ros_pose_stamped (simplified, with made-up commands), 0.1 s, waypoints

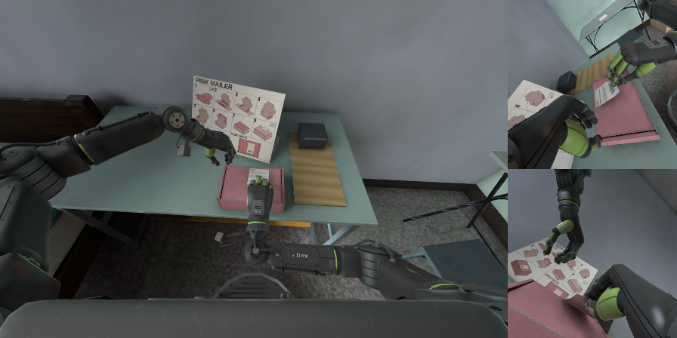R 432 -5 910, 86 -5 -51, 51 -2 86, 0, tips 16 39 124, 20 51 125, 5 51 124, -12 48 121, -27 49 109. L 503 112 942, 0 1 -100, -26 96 1, 20, tips 15 -29 124, 21 -64 125, 4 -64 125, -12 -65 122, -28 -67 109. Base. Head 0 53. Camera 98 1 1433, 61 0 -80, 0 -100 0
right_pose: {position: {x: 0.4323, y: -0.0046, z: 0.9096}, orientation: {x: 0.630, y: 0.597, z: 0.339, w: 0.363}}
right_gripper: {position: 0.0000}
right_thumb: {thumb_x: 0.0158, thumb_y: 0.0394, thumb_z: 0.1236}
right_index: {index_x: 0.0203, index_y: 0.0505, index_z: 0.1253}
right_middle: {middle_x: 0.0046, middle_y: 0.0512, middle_z: 0.1236}
right_ring: {ring_x: -0.0120, ring_y: 0.0484, ring_z: 0.1210}
right_little: {little_x: -0.0274, little_y: 0.0488, little_z: 0.1095}
left_pose: {position: {x: 0.5027, y: 0.1117, z: 0.9415}, orientation: {x: -0.134, y: 0.991, z: 0.007, w: 0.001}}
left_gripper: {position: 0.0199}
left_thumb: {thumb_x: 0.0149, thumb_y: -0.0293, thumb_z: 0.1242}
left_index: {index_x: 0.0207, index_y: -0.0644, index_z: 0.1251}
left_middle: {middle_x: 0.0044, middle_y: -0.0640, middle_z: 0.1248}
left_ring: {ring_x: -0.0124, ring_y: -0.0647, ring_z: 0.1220}
left_little: {little_x: -0.0281, little_y: -0.0668, little_z: 0.1093}
base: {forward: 0.0000, left: 0.0000, turn_left: 0.000}
head: {pan: 0.001, tilt: 0.918}

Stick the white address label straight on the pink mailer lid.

right_pose: {position: {x: 0.4300, y: -0.0044, z: 0.9060}, orientation: {x: 0.631, y: 0.597, z: 0.338, w: 0.362}}
right_gripper: {position: 0.0001}
right_thumb: {thumb_x: 0.0177, thumb_y: 0.0468, thumb_z: 0.1213}
right_index: {index_x: 0.0202, index_y: 0.0446, index_z: 0.1226}
right_middle: {middle_x: 0.0047, middle_y: 0.0488, middle_z: 0.1222}
right_ring: {ring_x: -0.0119, ring_y: 0.0483, ring_z: 0.1210}
left_pose: {position: {x: 0.5031, y: 0.1111, z: 0.9414}, orientation: {x: -0.140, y: 0.990, z: 0.008, w: 0.003}}
left_gripper: {position: 0.0202}
left_thumb: {thumb_x: 0.0151, thumb_y: -0.0291, thumb_z: 0.1242}
left_index: {index_x: 0.0206, index_y: -0.0646, index_z: 0.1251}
left_middle: {middle_x: 0.0044, middle_y: -0.0638, middle_z: 0.1238}
left_ring: {ring_x: -0.0125, ring_y: -0.0646, ring_z: 0.1220}
left_little: {little_x: -0.0280, little_y: -0.0667, little_z: 0.1093}
head: {pan: 0.007, tilt: 0.914}
